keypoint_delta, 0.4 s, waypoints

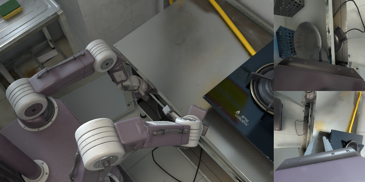R 115 1049 449, 20 85 49, 41 -53 75, 30. L 7 1424 760, 62 77 19, -73 64 -22, 5. Camera 1729, -7 88 47, 100 8 0

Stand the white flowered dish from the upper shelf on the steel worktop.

R500500500 L422416417487510458483520454
